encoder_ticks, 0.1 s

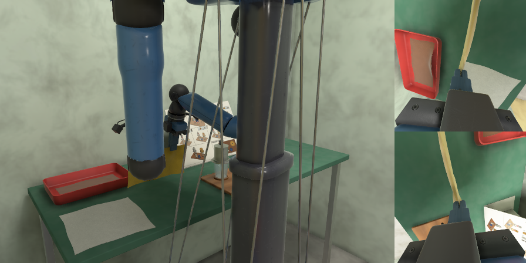R joints -21 -13 131 -7 -106 -61, 371 -132 176, 24 -3 -97, 95 -18 25, 2. L joints -35 -2 121 -6 -106 -68, 395 24 177, 24 -5 -97, -96 17 -24, 2. Torso joints 773. Base. Camera -522 665 552, 67 -70 -26, -73 -69 -1
1807,1903,3538,1966,846,1353,2,1655,2021,3427,1983,844,1276,2,773,0,0,2048

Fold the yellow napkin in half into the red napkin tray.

1789,1958,3502,1947,847,1362,2,1704,2044,3415,1980,862,1225,0,773,0,0,2048
